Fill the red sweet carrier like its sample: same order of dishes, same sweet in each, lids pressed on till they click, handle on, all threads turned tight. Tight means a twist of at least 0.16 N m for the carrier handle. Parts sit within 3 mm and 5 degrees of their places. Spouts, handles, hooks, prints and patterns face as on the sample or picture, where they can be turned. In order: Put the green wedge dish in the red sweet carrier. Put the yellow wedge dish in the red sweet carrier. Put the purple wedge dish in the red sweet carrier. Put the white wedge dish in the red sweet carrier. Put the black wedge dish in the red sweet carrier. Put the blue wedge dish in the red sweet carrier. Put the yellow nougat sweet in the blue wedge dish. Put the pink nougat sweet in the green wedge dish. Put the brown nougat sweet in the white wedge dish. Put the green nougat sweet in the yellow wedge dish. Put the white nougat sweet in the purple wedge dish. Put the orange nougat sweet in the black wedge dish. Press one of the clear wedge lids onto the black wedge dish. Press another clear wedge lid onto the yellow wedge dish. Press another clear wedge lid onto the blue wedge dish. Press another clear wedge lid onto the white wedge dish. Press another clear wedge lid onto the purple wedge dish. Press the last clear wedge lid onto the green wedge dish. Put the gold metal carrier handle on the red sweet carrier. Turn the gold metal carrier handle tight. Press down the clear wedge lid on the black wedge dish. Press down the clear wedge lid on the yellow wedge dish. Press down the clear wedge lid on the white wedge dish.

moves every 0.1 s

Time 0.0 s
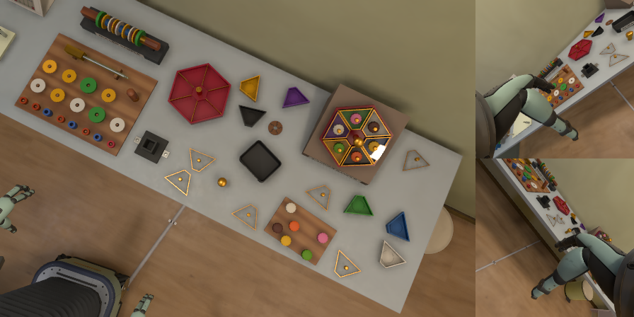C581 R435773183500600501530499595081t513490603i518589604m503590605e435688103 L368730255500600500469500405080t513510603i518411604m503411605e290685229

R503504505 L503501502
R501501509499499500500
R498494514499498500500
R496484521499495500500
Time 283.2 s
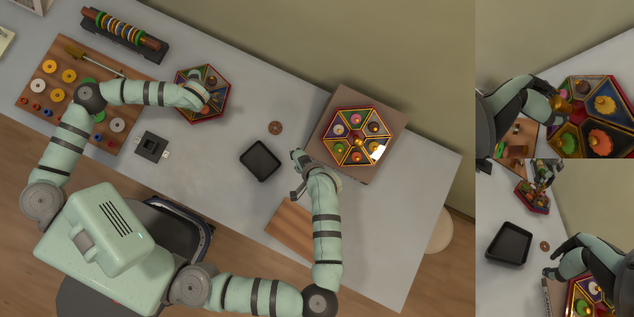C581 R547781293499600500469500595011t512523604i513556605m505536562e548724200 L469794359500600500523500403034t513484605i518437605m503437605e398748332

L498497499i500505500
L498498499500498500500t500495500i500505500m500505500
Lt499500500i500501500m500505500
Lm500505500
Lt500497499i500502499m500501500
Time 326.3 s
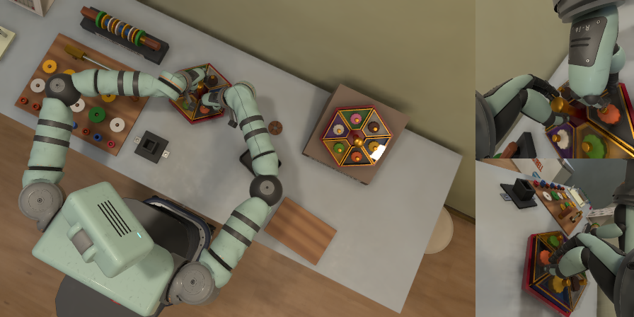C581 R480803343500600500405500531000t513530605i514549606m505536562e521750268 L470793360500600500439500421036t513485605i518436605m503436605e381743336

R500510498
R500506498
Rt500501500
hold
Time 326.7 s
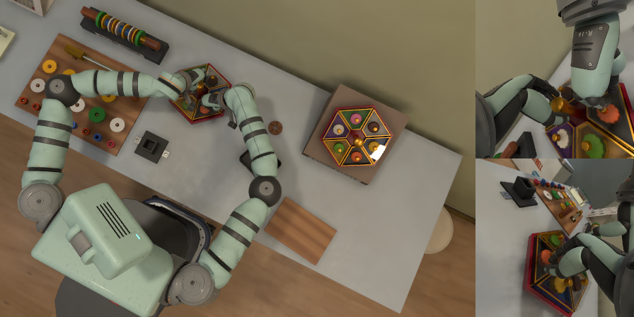C581 R480803343500600501405500531001t513529605i514548605m505536562e520752268 L470793360500600500439500421036t513485605i518436605m503436605e381743336

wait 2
Rt500502499
hold
L501499500
Ri499501500
Ri499502500
Rt500503500
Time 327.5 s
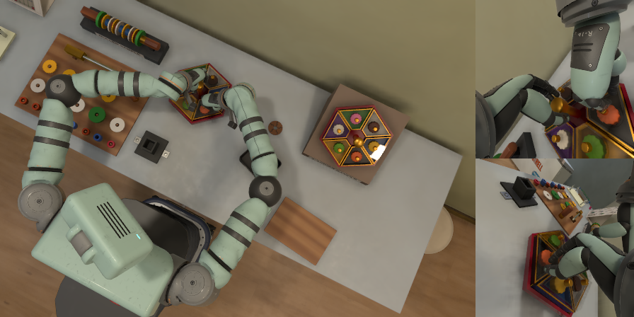C581 R480803343499600501405499531001t513529604i513548605m505536562e520752268 L471793360500600500439500421036t513485605i518436605m503436605e382743336

hold
Lt500494500i500505500m500504500
Rt500503499 Lm500505500
R500506499 Lt500494500i500505500m500505500
Lt500499500i500505500m500505500
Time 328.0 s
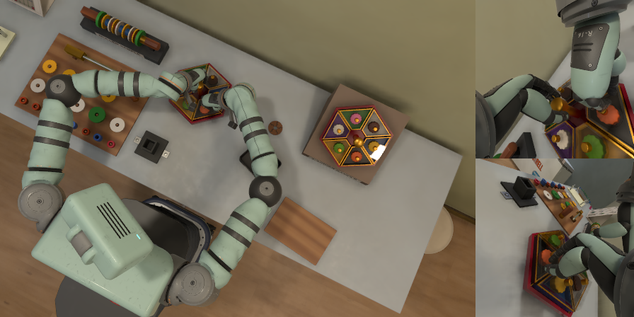C581 R480803343500600501405500531000t513530604i513549605m505536563e520752268 L471793360500600500439500421028t513482605i518441605m503441605e382743336

Li500505500m500505500
Lt500496499i500502500m500501500
Rt500503500 Lt501483495i499508497m500503498
Lt502472491i499515495m500507497
L499499500500503500500t503467487i499519493m501510496
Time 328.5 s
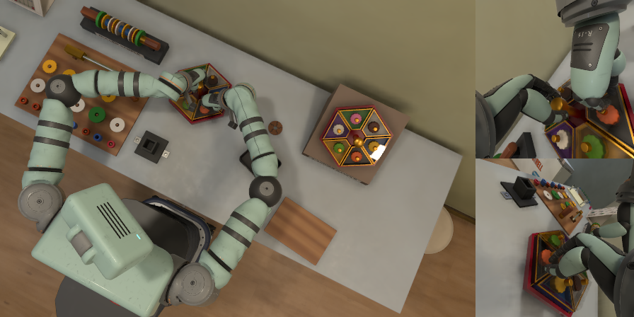C581 R480803343500600501405499531000t512530605i513549605m505536563e520752268 L471793360500600500439500421024t513480604i518444605m503442605e382743336

L499498501500511500500t503469488
L498499502500519500500i499519493m501511496
L498499502500524500500
L499499502500527500500m500510496
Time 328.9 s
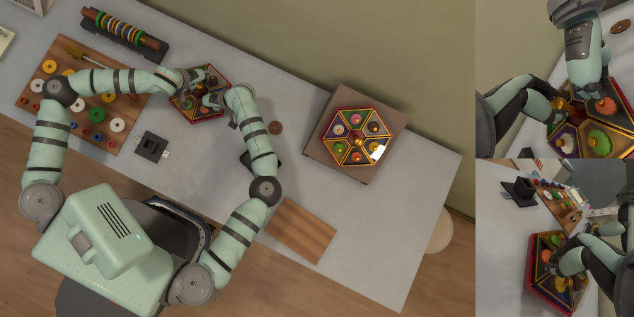C581 R481803343500600501405500531000t512531605i513549605m505536563e520752268 L470793360500600500421500439023t515479605i519444605m504443605e378745336

L499499501500528499500
Rt501501499 L499499501500527499500
Ri500500501 L499499501500524500500
L499498501500519500500t498469488
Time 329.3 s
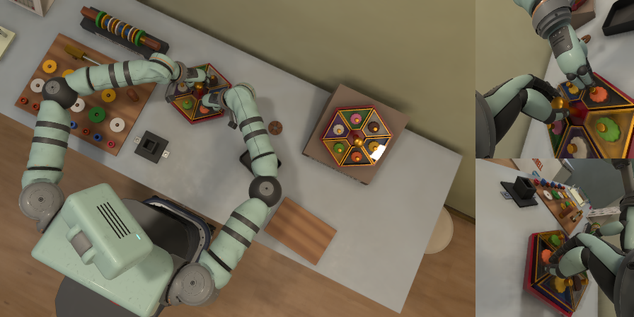C581 R480803343500600501405499531000t513530604i513549605m505536563e520752268 L470793360500600500404500474022t518479605i519444605m503444605e377749336

L500499501500513500500
Rt500499500 L500499501500508500500
L500499501500506500500
L500499501500505500500t495470487i498520492m501509497
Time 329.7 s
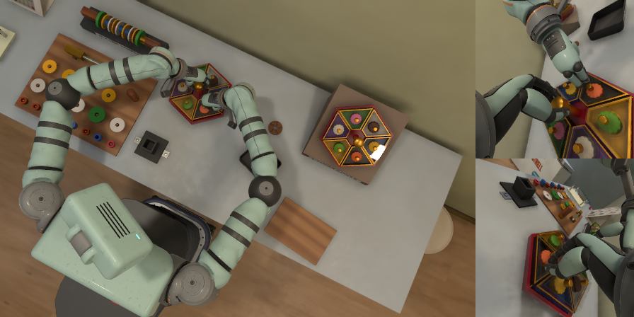C581 R480803343499600501405499531000t513531604i514547605m505536562e520752268 L470793360500600500401500488022t519478605i519443605m503444604e378751336

Ri499504501 L500499500500505500500
Ri499504500 L500499500500506500500t493470487
L499499501500506500500
Ri499505501 L500499501500506500500
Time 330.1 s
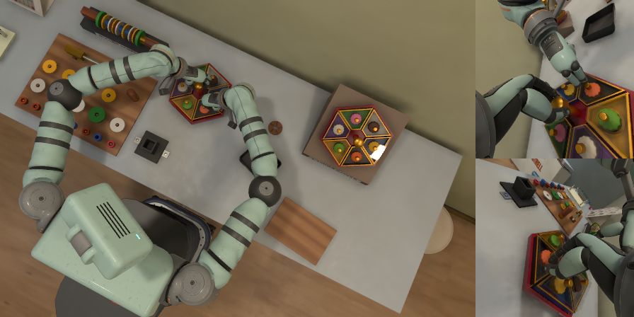C581 R480803343499600501405499531000t513530604i513547605m505536563e520752268 L470793360500600500400500495022t519478604i517443605m503444605e378752336

Rt500500501 L500499501500506500500t491471487i500521492
Rt500502500i500499500 L500499501500506500500
Rt501509497i502491497m501500498 L500499501500506500500
Rt501512496i502488496m501500497 L500499501500506500500
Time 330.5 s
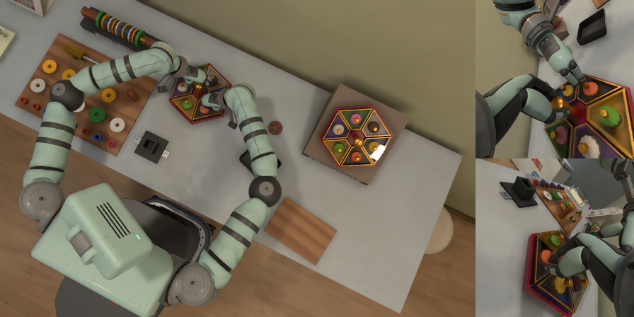C581 R480803343499600501405499531000t513533604i514547605m505536562e520752268 L470793360500600500400500504022t519478604i517443605m503444605e380753336

Rt500507498i501492497 L500498501500506500500t490470488
Rt499494502i499504501m500500502 L500498501500506500500
Ri499505501 L500499501500506500500t489470487
Ri499505501 L500499501500506500500
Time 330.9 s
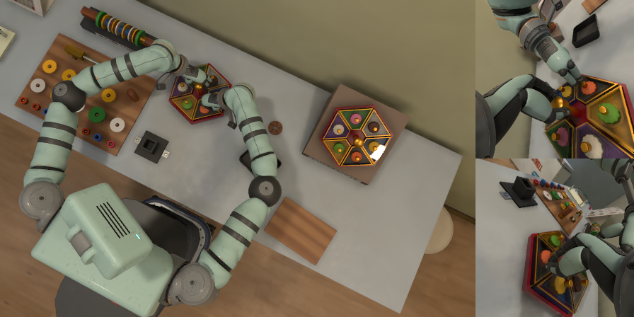C581 R480803343499600501405499531000t513534604i514546605m506536562e520752268 L470793360500600500401500511022t519478604i517443605m503444605e381754335

Rt500496501i499505501 L500499501500506500500t488470487
Rt500495501 L500499501500505500500
Lt487470487
Rt500494501i499505501
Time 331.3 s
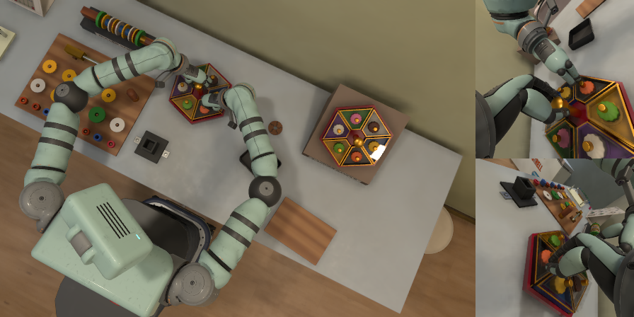C581 R480803343499600501405499531000t513533604i514547605m506537563e520752268 L470793360500600500401500517022t517478604i517443605m503444605e382755335

Ri499505502
Rt500494502i499506502
Lt494482494i500513496m501506498
Lt498497500i500502500m500501500
Lt500501500i500499500m500499500
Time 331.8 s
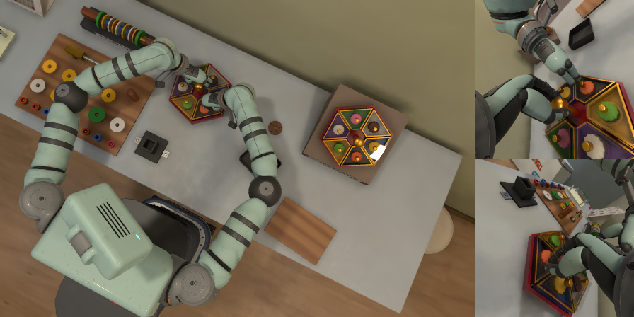C581 R480803343499600501405499531000t513531604i513547605m505537563e520752268 L470793360500600500401500517024t518479605i517443605m503443605e382754335

Rt500495501i499507501 Lt499501500i500499500m500498500
Lt498501500i500498500m500498500
Rt499494501 Lt499502500i500498500m500497500
Ri499507502 Lt498506500i500494500m500494500
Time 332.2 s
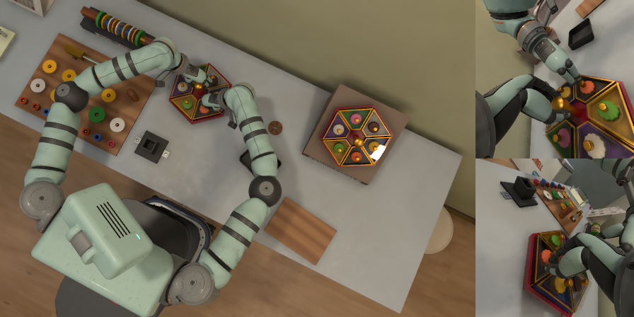C581 R480803343500600501405499531000t513531604i513548605m505537563e520752268 L470793360500600500402500518029t517482605i517440605m503441605e382754335

Lt496505499i501495500m500496500
Lt496503500i501498500
Rt499494502 Lt497500500m500499500
Rt499494502
Ri498509502
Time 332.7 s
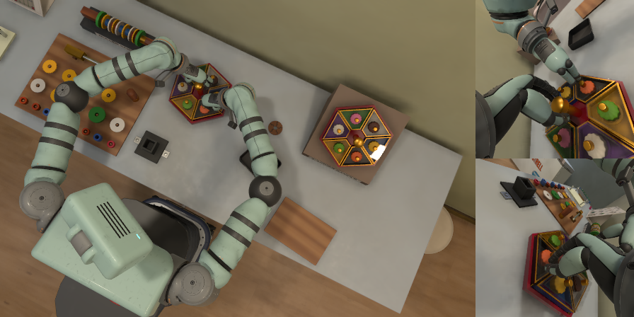C581 R480803343500600501405500531000t513531605i513548605m505537563e520752268 L470793360500600500402500518037t513486605i518436606m503436605e382754335

Rt499493502
hold
Rt499492501
Rt499492501 Lt500495500i500505500m500505500
Lt500494500i500506500
Li500506500m500505500
Ri498509502 Lt500495500i500506500m500505500
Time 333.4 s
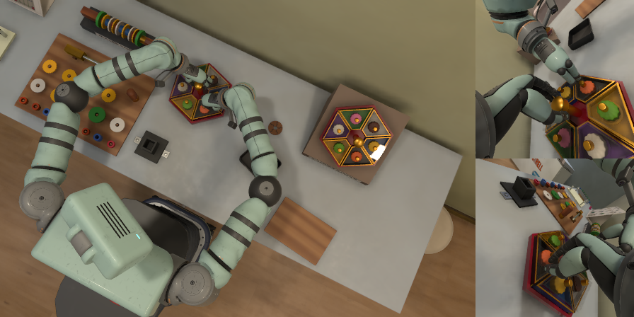C581 R480803343500600501405499531000t513530604i513548605m505537563e520752268 L470793360500600500402500518028t513482605i518441606m503441605e382754335

Lt499500500i500501500m500505500
Lm500505500
Rt499493501 Lt500489498i500508498m500502499
Ri499509501 Lt502476493i499516495m500505497
Rt500495501 L499499500t502475492i499516495m500506497
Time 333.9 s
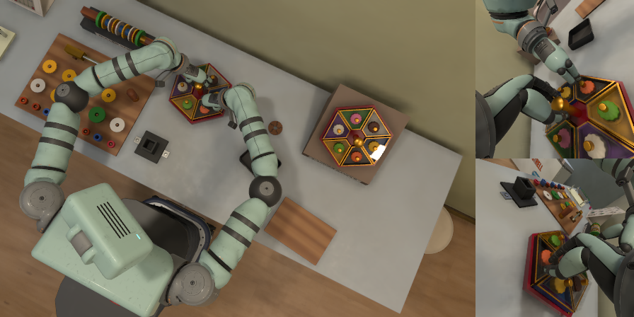C581 R480803343500600501405499531003t512528605i513549605m505537563e520752268 L470793360500600500402500518024t513480605i517443606m503444605e382754335

Lt502475492i499516495m501507497
L500499500500503500500i500517495
Rt500496501 L500499500501511500500m501508497
Rt500497501 L499499500501516500500t502475491i499518494
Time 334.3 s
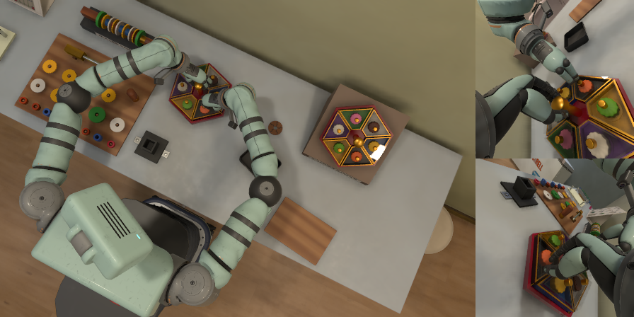C581 R480803343500600501405500531003t513528605i513550605m505537563e520752268 L470793360500600500404500528024t515480605i518442606m504444605e384755335

L499499499500517500500t501472490i499520493m500509497
L499499499500514500500t500470488i499522492
Rt500497501 L499499499500510500500t499469487i499523491m501509496
Ri499506502 L499499499500507500500
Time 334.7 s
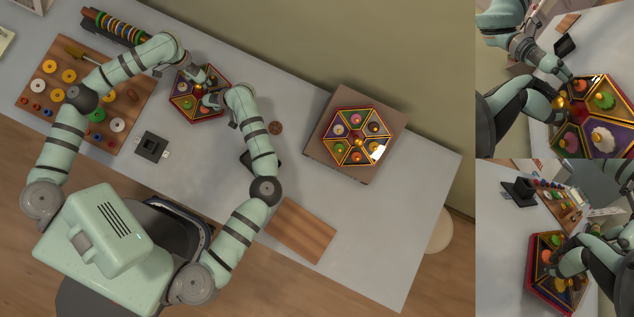C581 R481803343500600501405500531002t513529605i513550605m505537563e521752268 L470793360501600500411500545022t517479604i516442606m503445605e389755334

Rt500498501 L499499499500506500500
L499499499500505500500t497470487
Ri499506502 L499499499500505501500
L500499500500506501500t495470487i502524491
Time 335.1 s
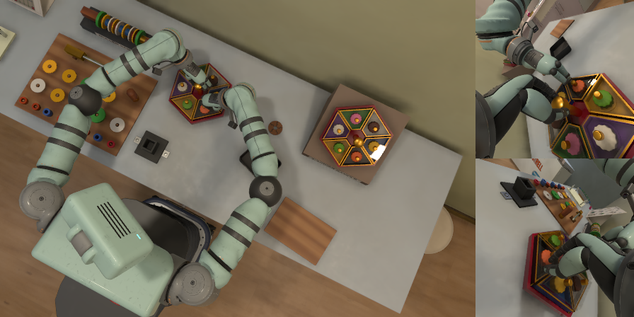C581 R480803343500600501405499531002t513528605i513549606m505537563e520752268 L470793360500600500415500552022t518478604i515442605m503444605e392755333

Rt500499500i499506501 L499499500500506500500
Ri498507500 L499499499500505500500
Rt500501500 L499499499500506500500t493471488
L499499499500506500500i497522492m501510497
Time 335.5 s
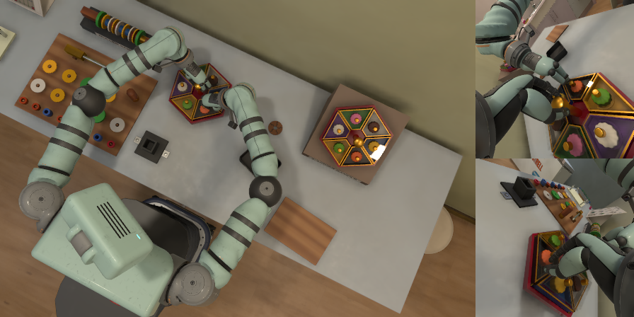C581 R480803343500600501405500531002t512529605i513550606m505537563e520752268 L470793360501600500419501558022t518478604i520443606m503444605e395755332

L500499500500506500500
L500499500500506500500
Ri499504501 L499499500500506501500t492471488m501510496
L500499500501506501500
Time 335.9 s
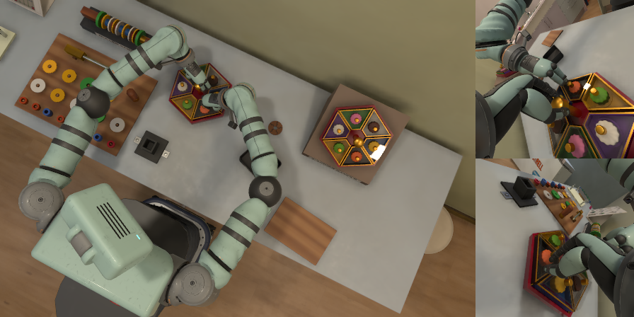C581 R481803343500600501405500531002t512529605i513550606m505537563e520752268 L470793360500600500424500565022t518478604i517443606m502444605e398754331

Rt501501500 L500499500501506500500t491471488
Ri499503501 L499499500500505500500
Lt489471487i501522491
Rt501501499i499503500
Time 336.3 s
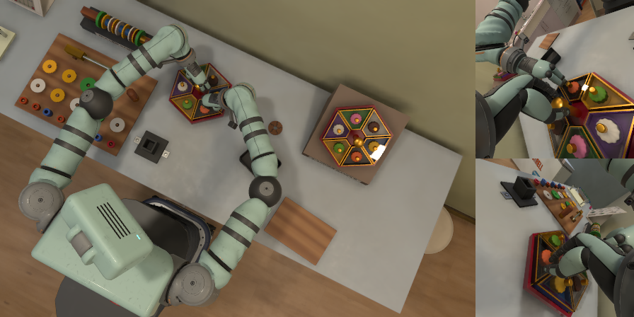C581 R480803343500600501405500531002t512529605i513550606m505537563e520752268 L470793360500600500427500568021t518478604i519444605m502444605e400754330

hold
Rt501502499i499503500 Lt489471487i497518493
Ri499502501 Lt494482495i497511497m501507498
Lt499497500i499502500m500502500
Lt500501500i501499500m500499500
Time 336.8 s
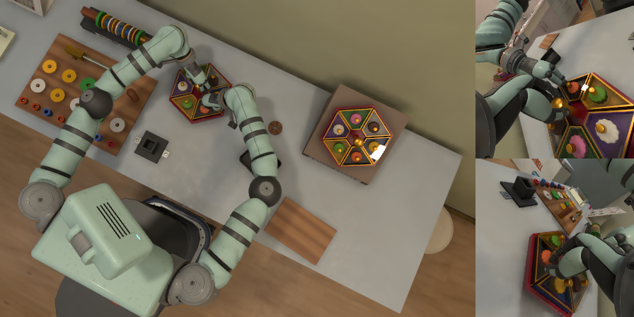C581 R480803343499600501405499531001t513529604i513549605m505537563e520752268 L470793360500600500427500568023t518479605i521444605m502443606e400754330

Rt500503500 Lt500502500i501499500
Rt500502500 L500500500t499502499i500499499m500498499
Lt499502500i500498500m500498500
Lt498506500i499494500m500494500
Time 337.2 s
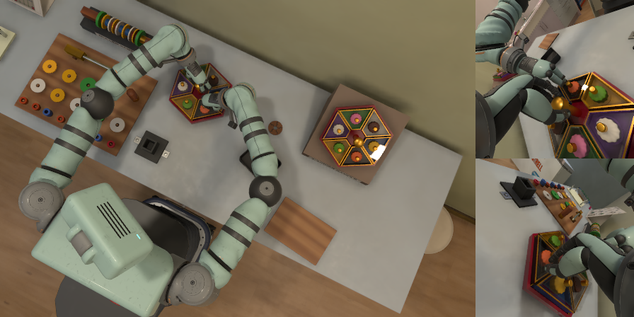C581 R480803343499600501405499531000t513530604i513549606m505537563e520752268 L470793360500600500427500569028t518482604i521441605m502440605e401753330

Lt496506500i498493500m501495500
Ri499502500 Lt496503500i497496500m501497500
hold
Lt498499500
hold
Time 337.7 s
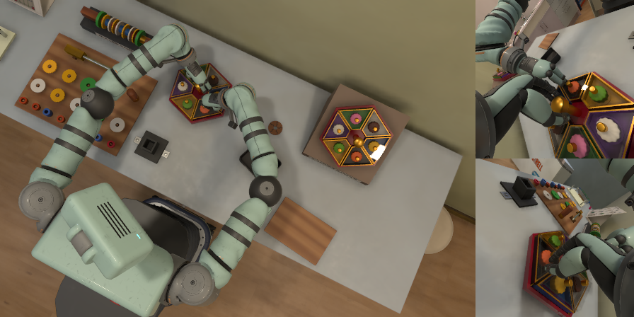C581 R480803343499600501405499531000t513531604i513549605m505537563e520752268 L470793360500600500427500569036t513485604i518436605m503436605e401753330

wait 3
L498500499
Rt500500499i499501501
Rt500500499
Rt499500500
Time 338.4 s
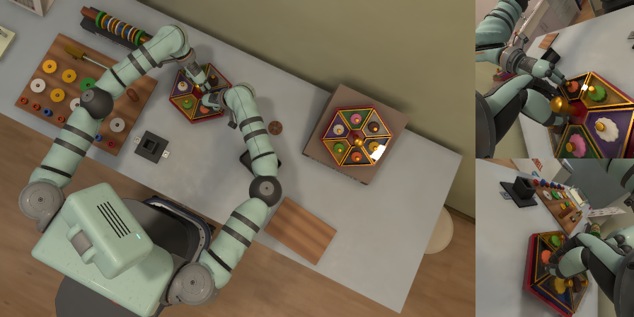C581 R480803343499600501405499531000t513531604i513548605m505537563e520752268 L470794360500600500427500569036t513485604i518436605m503436605e401753330

Rt500499501
hold
L500499498500492500500
L500498498500481500500
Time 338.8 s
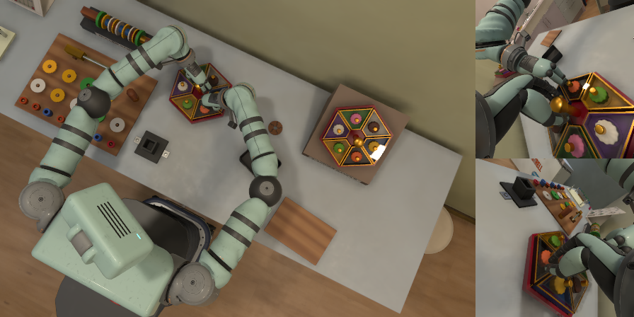C581 R480803343499600501405499531000t513531604i513548606m505537563e520752268 L470794360500600500421499562036t513485604i518436605m503436605e398754331

Ri499503500 L500498499500476499500e470503509
L500499499499476499500t499498500i500502500m500502500
Rt500499500i499504500 L500499499499484500500t499495500i500505500m500505500
L500499499500494500500
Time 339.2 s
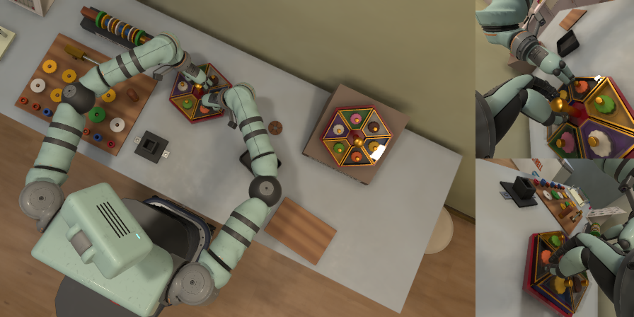C581 R480803343499600501405499531000t513531604i513549605m505537563e520752268 L470793360500600500407500537030t513482604i518439605m503439605e387755334

Rt500498500i499503501 Lt500496500i500505500m500505500
Lt500501500i500505500m500505500
Rt500497501 Li500505500m500505500
Lt501491498i499505499m501502499
L499500500t502478494i499511496m501505497
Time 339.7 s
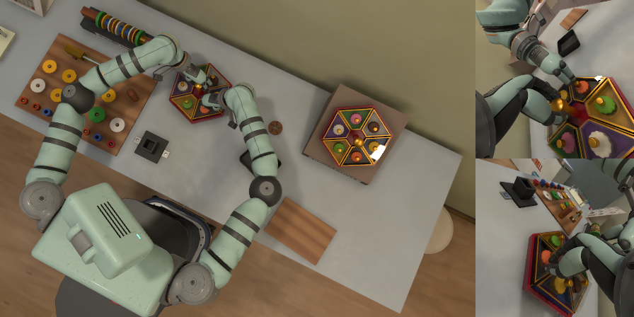C581 R480803343499600501405499531000t512531604i513548605m505537563e520752268 L470793360500600500407500537025t513481604i518443605m503443605e387755334

Lt503469488i499517493m501509496
L499499500500507500500i499518493m500510496
Rt501497501 L500499500500515500500t503471489i499519493m500511496
L500499499500517500500
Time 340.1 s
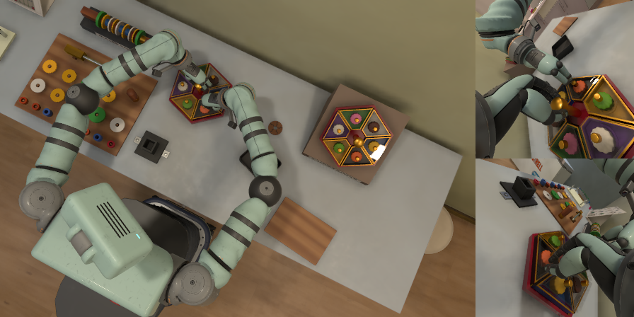C581 R480803343499600501405499531000t513531604i513548605m505537563e520752268 L470793360500600500413500550023t515478604i518443605m503443605e390755334

L500499499500515500500
Rt501496501i499504501 L500499499500511500500t500472489
L500499499500508500500
L500499499500506500500t497472489
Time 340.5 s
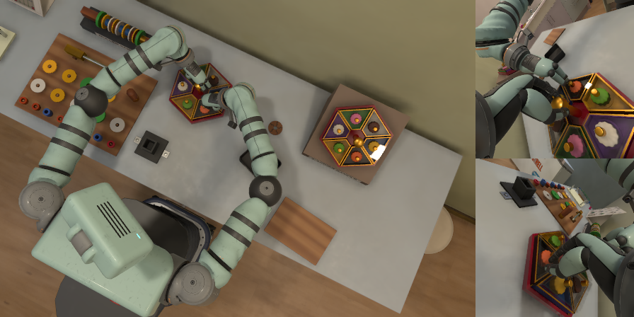C581 R480803343499600501405499531000t513531604i513548605m505537563e520752268 L470793360501600500422501562022t518478604i518443605m502444605e396754332

L499499498500506500500
L499499498500506500500t495472489i499520493
L500499499501506501500
L500499498501506501500t494473489
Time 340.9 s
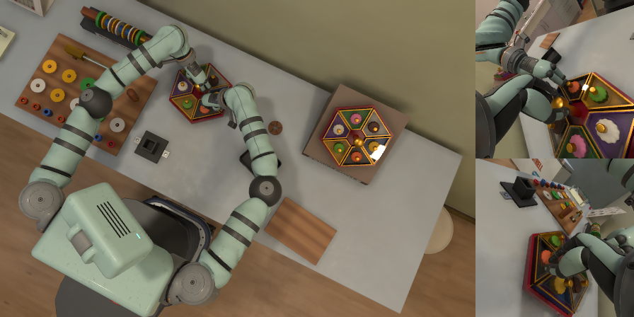C581 R480803343499600501405499531000t513531604i513548605m505537563e520752268 L470793360500600500427500569021t519478604i518443605m502444605e400753330

Rt501495501 L499499498500506500500
L499499499500506500500t492472489
L500500499500505500500
Ri499505501 L500500499500503500500t491473488i498518493
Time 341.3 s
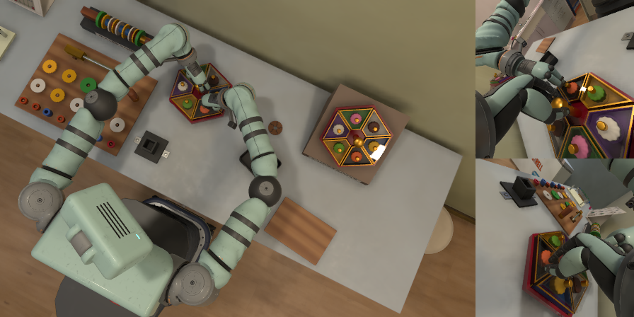C581 R480803343499600501405499531000t513530604i513548605m505537563e520752268 L470793360500600500432500574021t518478604i519444605m502444605e404752329

L499499499500502500500
hold
L500500499t490473488m502510496
Lt492474490
Lt494487497i500508498m501505499
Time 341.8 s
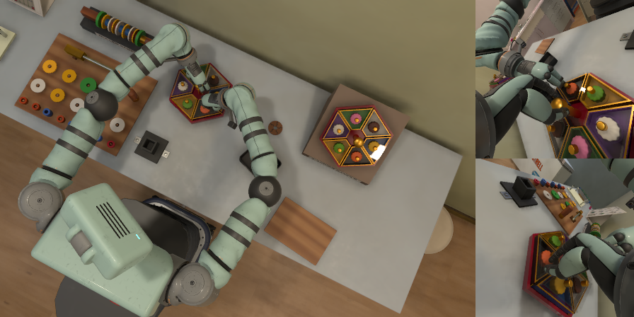C581 R480803343500600501405499531001t513529604i513549605m505537563e520752268 L470793360500600500433500574021t518478604i517444605m503444605e405752329

Lt501500500i500499500m499500500
Lt500501500m499499500
Li500498500m500498500
Rt500497501 Lt499501500i500498500m500498500
